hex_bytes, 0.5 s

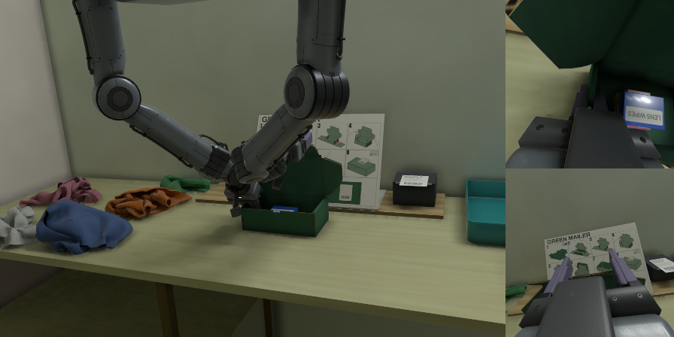R 99 269 1289, 40 -11 91, 92 0 -40, 70. L -34 486 1338, 25 77 59, 92 0 -40, 13. Base. Camera 525, -2 26 97, 100 8 0

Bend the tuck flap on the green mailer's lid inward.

61680172C8037CB800409800800800800800800FEB800800800
